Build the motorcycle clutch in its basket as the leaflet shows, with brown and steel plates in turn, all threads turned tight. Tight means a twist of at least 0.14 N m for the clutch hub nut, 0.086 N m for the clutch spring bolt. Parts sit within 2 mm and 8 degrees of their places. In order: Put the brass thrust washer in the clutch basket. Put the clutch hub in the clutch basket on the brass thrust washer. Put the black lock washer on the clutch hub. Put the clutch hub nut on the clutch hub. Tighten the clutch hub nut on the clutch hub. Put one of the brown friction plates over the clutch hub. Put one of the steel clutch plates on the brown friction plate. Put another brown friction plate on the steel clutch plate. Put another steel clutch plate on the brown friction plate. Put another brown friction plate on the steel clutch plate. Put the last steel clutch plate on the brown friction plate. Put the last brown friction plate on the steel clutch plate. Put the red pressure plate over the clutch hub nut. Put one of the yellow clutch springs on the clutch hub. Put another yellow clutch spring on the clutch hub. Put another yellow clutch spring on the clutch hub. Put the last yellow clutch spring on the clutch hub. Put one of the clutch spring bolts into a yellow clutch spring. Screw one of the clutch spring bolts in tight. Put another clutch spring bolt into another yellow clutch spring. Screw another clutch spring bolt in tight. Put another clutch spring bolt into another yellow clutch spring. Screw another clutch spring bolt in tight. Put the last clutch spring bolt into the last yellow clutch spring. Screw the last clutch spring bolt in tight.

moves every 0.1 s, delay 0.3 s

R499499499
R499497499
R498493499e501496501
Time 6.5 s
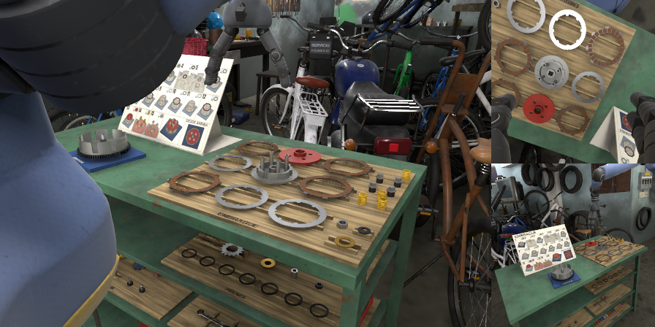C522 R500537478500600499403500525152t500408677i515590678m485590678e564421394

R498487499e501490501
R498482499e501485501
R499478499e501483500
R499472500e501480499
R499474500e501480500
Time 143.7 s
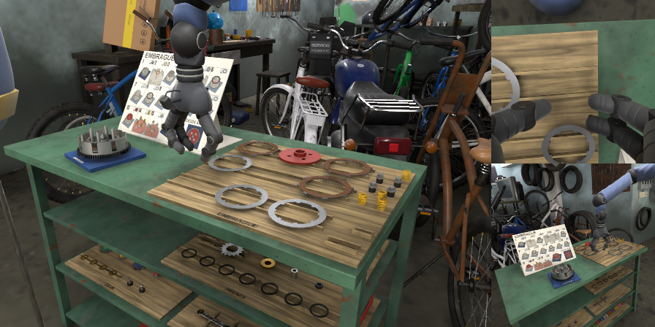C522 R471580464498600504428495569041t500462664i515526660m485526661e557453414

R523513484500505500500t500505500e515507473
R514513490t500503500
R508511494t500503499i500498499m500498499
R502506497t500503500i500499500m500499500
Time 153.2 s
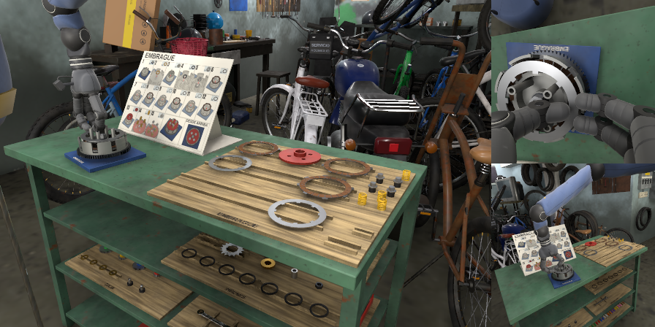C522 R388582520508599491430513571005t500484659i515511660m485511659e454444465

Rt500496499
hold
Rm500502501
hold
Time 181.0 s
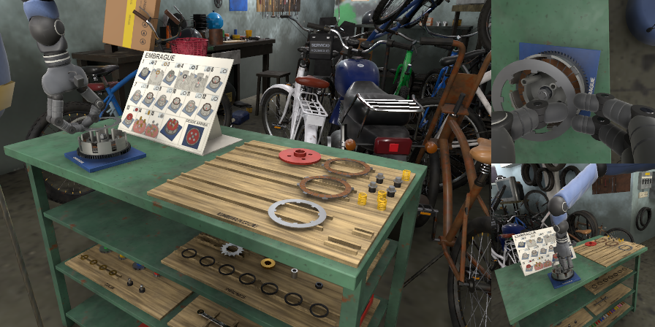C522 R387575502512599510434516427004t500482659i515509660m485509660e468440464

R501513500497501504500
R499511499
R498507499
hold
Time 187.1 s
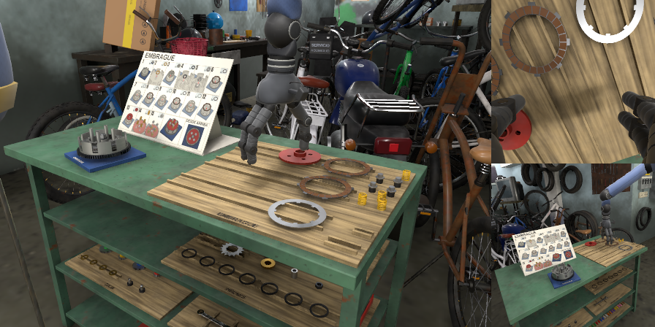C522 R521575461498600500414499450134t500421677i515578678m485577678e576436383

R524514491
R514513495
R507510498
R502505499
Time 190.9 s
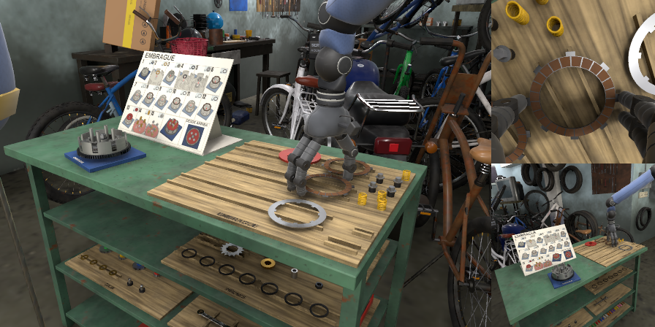C522 R545590454499600499412499453128t500424677i515573679m485577678e582448369

R499489500
R499495500
hold
hold
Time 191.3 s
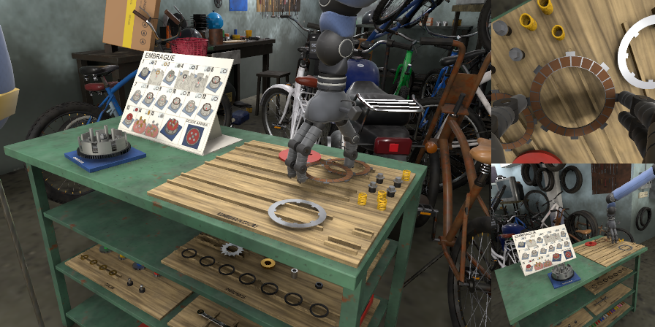C522 R544582454499600500412499453128t500424677i515573679m485577678e583445367

R491491502
R481484506e497492510
R468482512500499500500e492491522
R457485516500498500500e489493530
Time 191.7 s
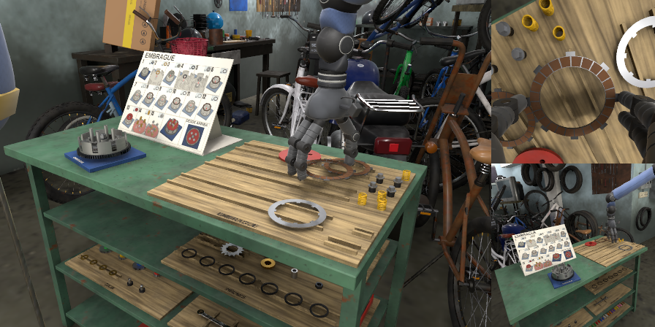C522 R544581454499600499412499453128t500424677i515573679m485577678e583444367

R447488520500498500500
R441490522500498500500
R437493523499497500500
R436493524500497500500e473498551
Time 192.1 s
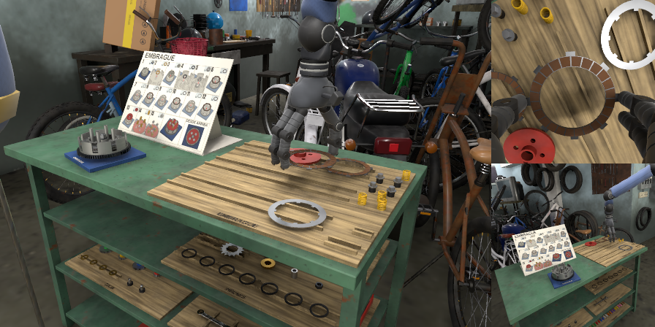C522 R533575459499600500413499451128t500424677i515573679m485577678e580441374

R436495523500497500500
R437495523
R437496523500498500500e466503548
R437496524500497500500e464502547
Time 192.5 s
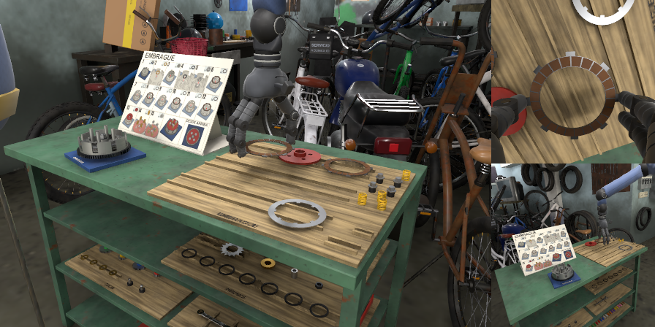C522 R508572469499600499414499448128t500424677i515573679m485577678e571440395

R437497524500497501500e461505545
R437497524500498501500e458504544
R437497524501498500500
R436497523501497500500
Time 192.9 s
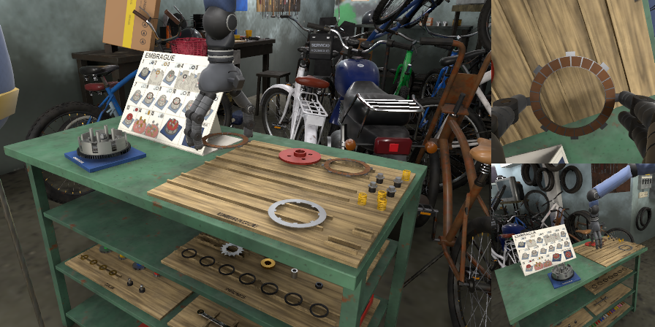C522 R482571479500600499416499446128t500424677i515573679m485577678e556440416

R437499522500497500500
R437496524e451503536
R437497523501498500500e447502534
R437497523501497500500
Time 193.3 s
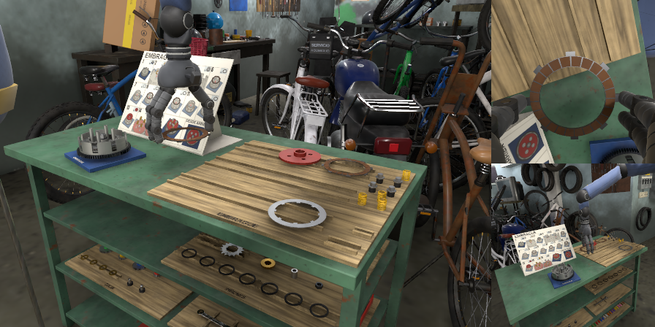C522 R456571489500600499418499443128t500424677i515573679m485577678e537442434

R438497523501497500500
R439498523501498500500
R444499521501498500500e448504522
R451500518
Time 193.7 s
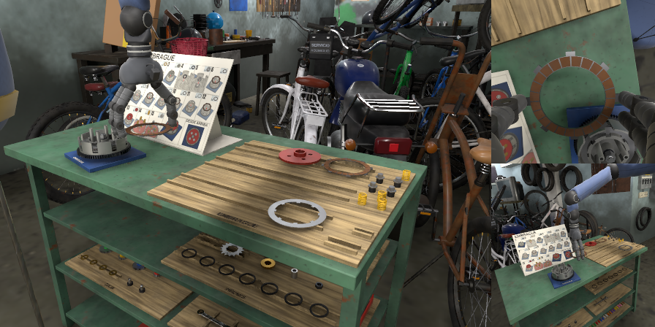C522 R430570499500600499420499440128t500424677i515573679m485577678e515443449

R459500514
R467501511
R477500508
R485501505
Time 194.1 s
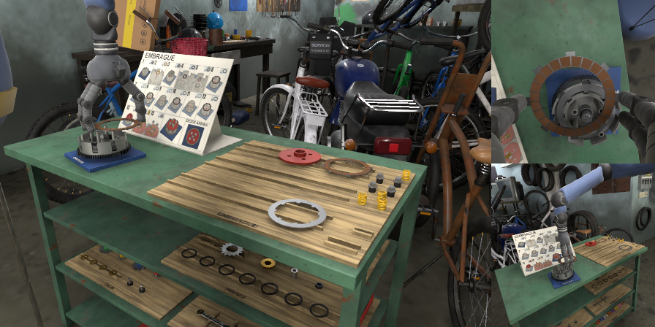C522 R406570509500600499422499438128t500424677i515573679m485577678e493445458

R492500502
hold
hold
hold
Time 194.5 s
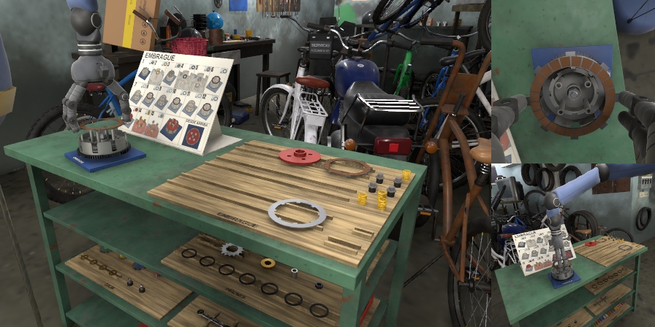C522 R396571512500600499422499438128t500424677i515573679m485577678e483447461

hold
hold
R499500499
hold
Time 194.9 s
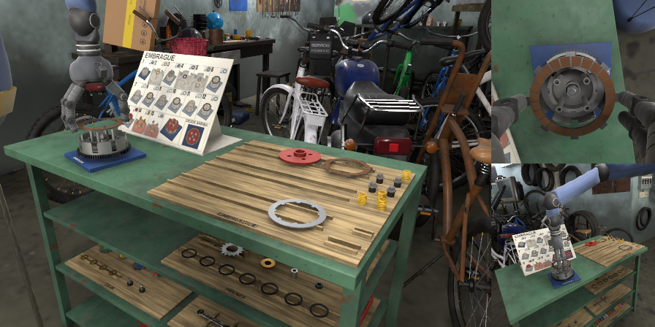C522 R395571513500600499422499438128t500424677i515573679m485577678e482447461

R500499499
hold
hold
R498508499
R498517499500499500500
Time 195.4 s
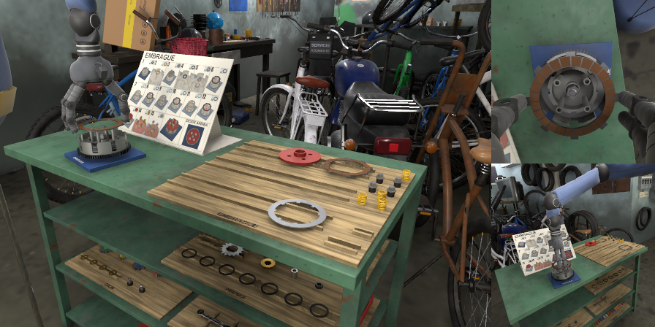C522 R396572513500600499422499438128t500424677i515573679m485577678e483447461

R499522499
R499520499
R499515499
R499510499
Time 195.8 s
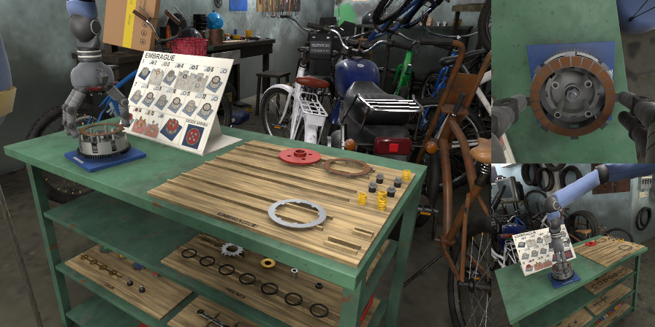C522 R395576513500600499422499437128t500424677i515573679m485577678e482450461

R499504499
hold
hold
R499499499t500502501i500496501
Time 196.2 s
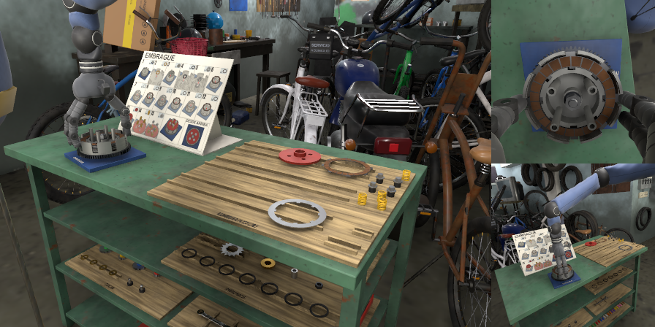C522 R395583513500600499422499437128t500424677i515573679m485577678e481454461

Rt500501500i500499500
Rt500499500i500501500m500501500
Rt500498500i500502500m500503500
Rt500497500i500503500m500504500
Rt500497500i500503500m500502500
Ri500504500
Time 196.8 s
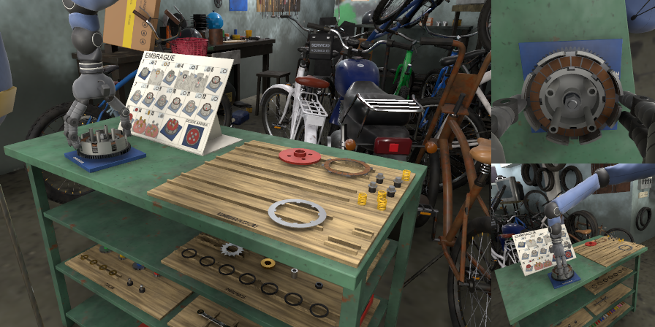C522 R395583513500600499422499437130t500423677i515574679m485578678e481455461

Ri500504499
R499498500t500499499
R499494499
R499488499i500501500
R499483499
R499481499
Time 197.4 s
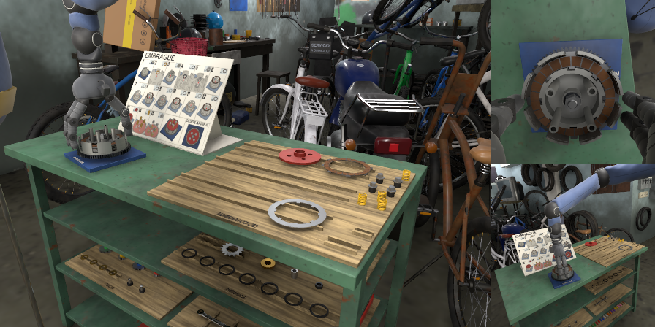C522 R395583513500600499422499437138t500419677i515579678m485581678e481455461

R499482499
R499485499
R499491500
hold
